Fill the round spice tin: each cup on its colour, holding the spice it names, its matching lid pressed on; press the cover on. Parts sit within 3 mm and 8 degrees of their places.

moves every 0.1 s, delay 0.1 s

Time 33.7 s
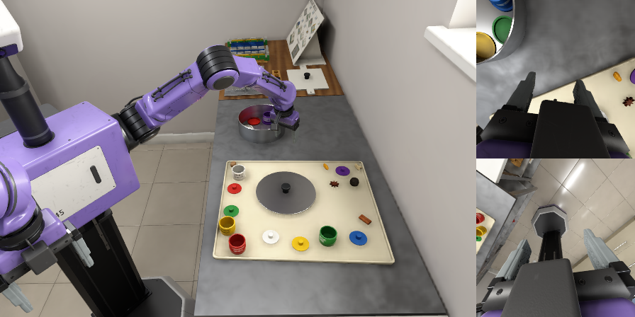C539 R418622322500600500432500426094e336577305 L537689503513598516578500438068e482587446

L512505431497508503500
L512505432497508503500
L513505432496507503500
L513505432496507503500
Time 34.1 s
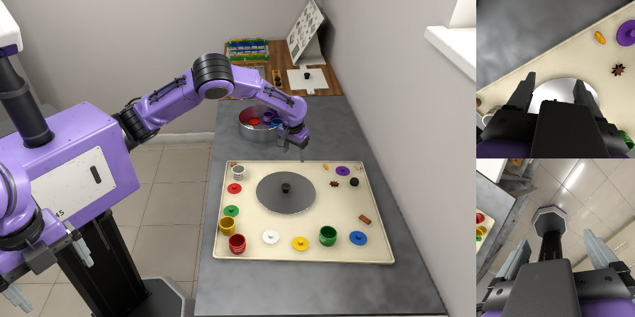C539 R418622322500600500432500426094e336577305 L542691478511599512572500431068e481587434

L513506431497507503500e496509472
L512505431497508503500e496510472
L512505431497508503500e496512474
L512505432497508503500e497512478
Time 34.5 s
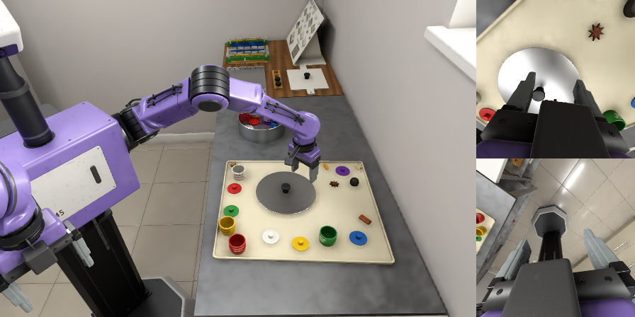C539 R418622322500600500432500426094e336577305 L546693454508599507565501424068e479590424

L512505432497507503500e499515480
L512505432497507503500e500517481
L513505432497507503500
L513505432497508503500
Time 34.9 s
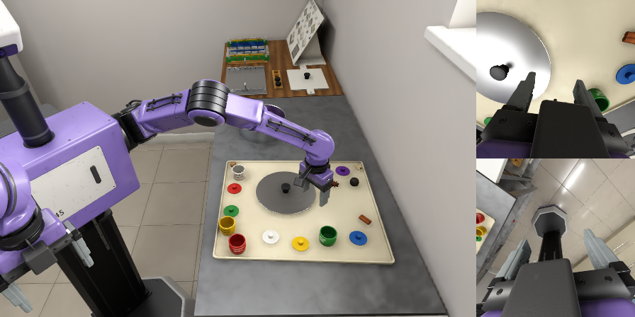C539 R418622322500600500432500426094e336577305 L551695430504600504558501419068e478595416

L512504437497507503500
L510504444498506503500
L507503457498505502500
L505502471
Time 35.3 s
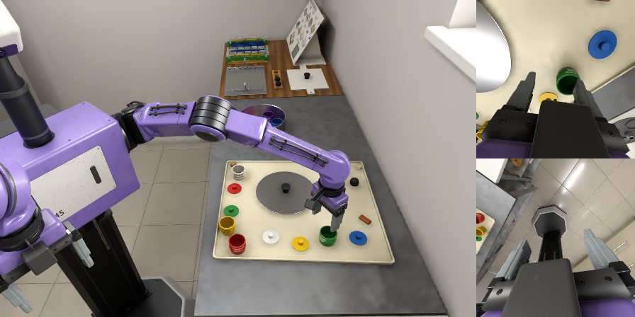C539 R418622322500600500432500426094e336577305 L555697408500600501551501414068e479603412

L503501484
hold
hold
hold
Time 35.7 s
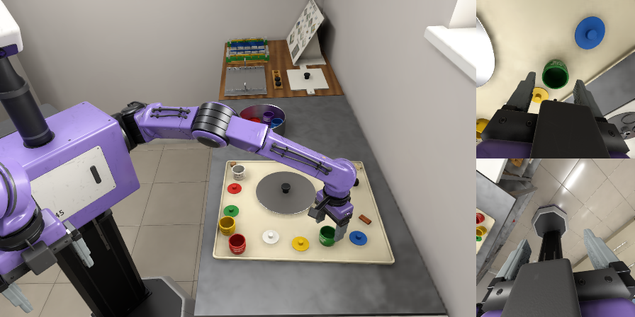C539 R418622322500600500432500426094e336577305 L556697402500600500550500413068e480606411

hold
hold
hold
L501500501
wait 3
L500509500
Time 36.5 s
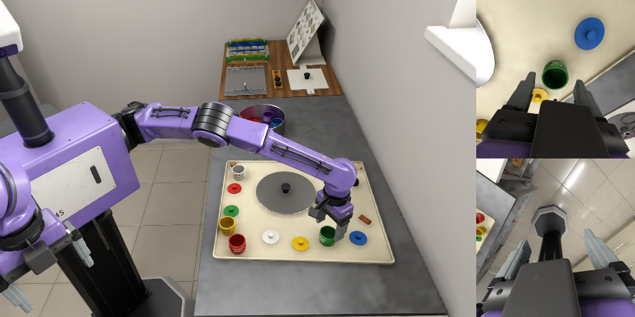C539 R418622322500600500432500426094e336577305 L556697402500600500550500413068e480607411

L500518499
L499521500
L500516500
L500509500
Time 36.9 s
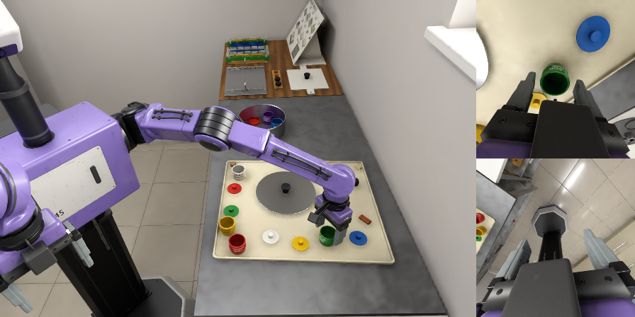C539 R418622322500600500432500426094e336577305 L556703402500600500550500413068e481610411

L500505500500501500460
L499502500500501500460
L500501500500500500460
L500501500500500500490
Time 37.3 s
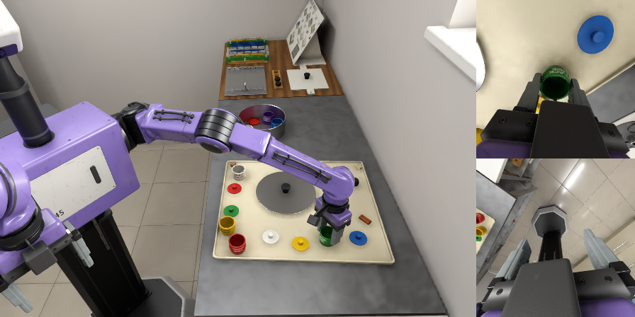C539 R418622322500600500432500426094e336577305 L556704402500600500549500413048e482611411

L500501500500500500490
L500501500500500500490
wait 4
L500485500
L500469501e492481498
L498453509500497500500
L494449522500493500500
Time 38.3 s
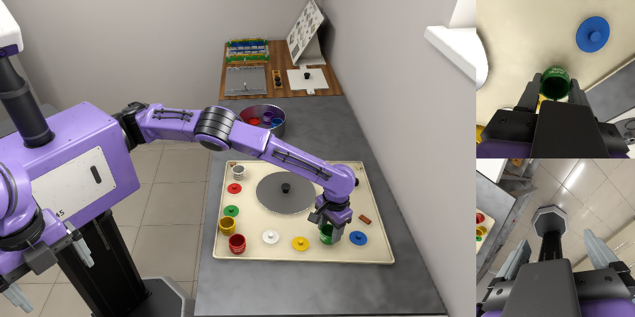C539 R418622322500600500432500426094e336577305 L556700402500600500549500413048e481608411

L490458539500488500500
L487474554500484501500
L485489565500481501500
L484497568500479501500e497481515
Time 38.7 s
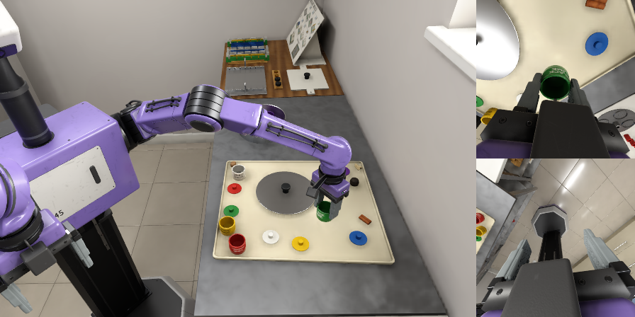C539 R418622322500600500432500426094e336577305 L553685413501600500560499420048e477595414

L484499568501479500500
L483500568501479500500
L483499567501479500500
L483500568500479501500
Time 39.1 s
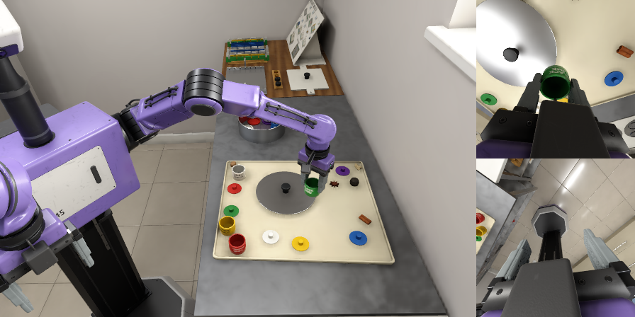C539 R418622322500600500432500426094e336578305 L548684437500600500578500438048e476588420

L484500568500479501500
L484500568500479500500e507497524
L484500567501479500500
L484500567501480500500
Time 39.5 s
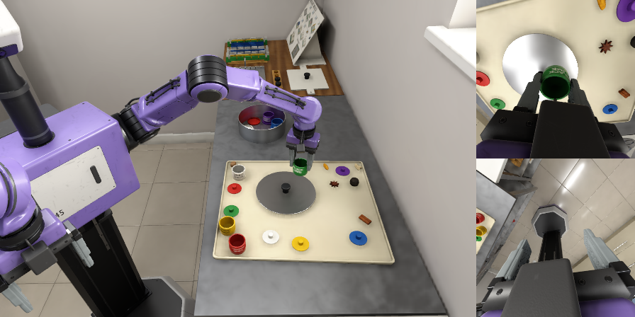C539 R418622322500600500432500426094e336578305 L542684462500600499592500460048e478586429

L484500567501480500500
L484500568500479500500
L484500568500479500500
L484500567500479500500e508508533
